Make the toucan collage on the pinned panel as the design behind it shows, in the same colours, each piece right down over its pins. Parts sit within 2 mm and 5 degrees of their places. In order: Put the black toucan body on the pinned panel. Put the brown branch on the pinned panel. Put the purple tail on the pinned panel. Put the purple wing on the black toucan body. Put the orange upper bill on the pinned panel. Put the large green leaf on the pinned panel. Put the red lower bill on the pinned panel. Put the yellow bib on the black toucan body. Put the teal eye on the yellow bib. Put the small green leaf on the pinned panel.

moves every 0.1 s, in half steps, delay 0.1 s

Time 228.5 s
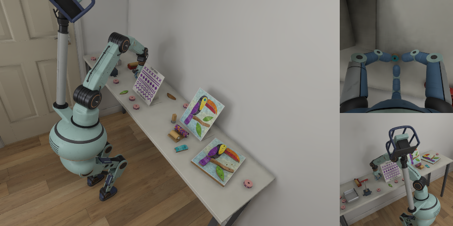C539 R474737636508600495465507593025t500480633i518510633m483510633e439634569

R500506500
R499506502
R500506500
R500506500
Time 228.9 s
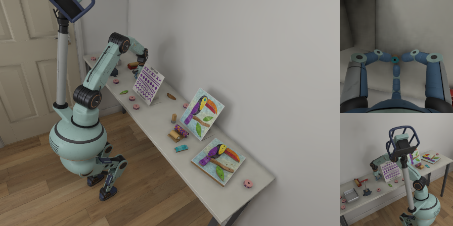C539 R474739636508600495465507593025t500480633i518510633m483510633e439634569

R500506500
R500506500
R500506500
R500506500
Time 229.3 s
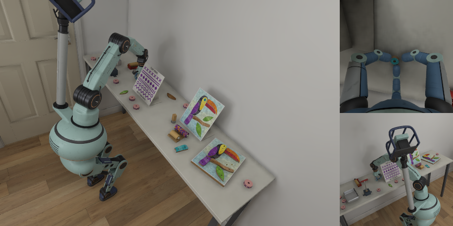C539 R474740636508600495465507593025t500480633i518510633m483510633e440635569

R500506500
R500506500
R500506500
R500500500
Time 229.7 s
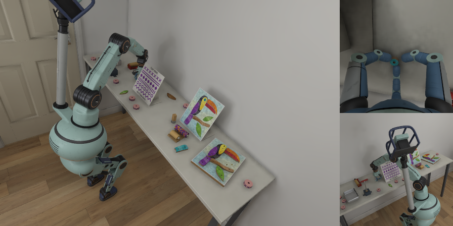C539 R474741636508600495465507593025t500480633i517510632m483510633e440635570

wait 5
Rt500505500i496498501m504497500
Ri496498500
Rt500505500i496498500m505497500
Rt500502500i496497500m502499500
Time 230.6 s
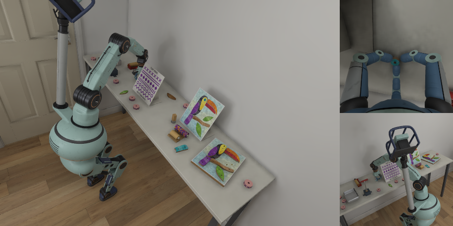C539 R474741636508600495465507593019t500483633i515509633m485509633e440635570

Rt500499499i496497500m500500499
Rt500500499i500499500m501499499
Rt500502498i498499498m504497497
Rt500503499
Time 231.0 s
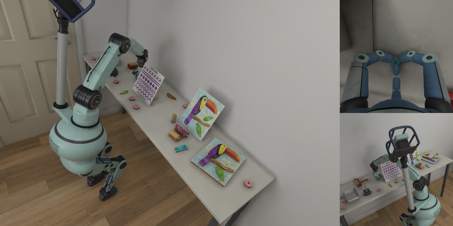C539 R474741636508600495465507593016t500483633i512507633m486508633e440635570

R500496500
R500488500
R497478501
R490464501
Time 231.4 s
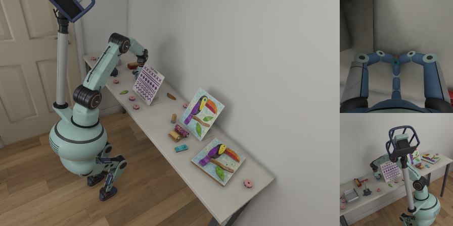C539 R474740636508600495465507593015t500484633i512507632m487508632e440635569

R482454503
R475450504t500503498i497499498
R466448506501500498500
R460448502506500497500
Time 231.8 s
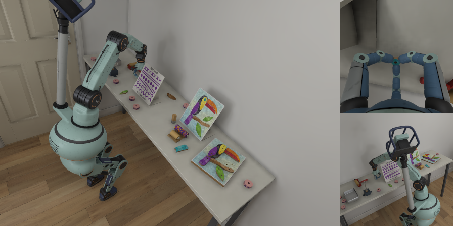C539 R470730637508600495465507593015t500484633i512507632m487508632e437631567

R455446494516502493500m504497498
R450450478533502487500
R452456456548504482500
R463470425556506480500i497498498
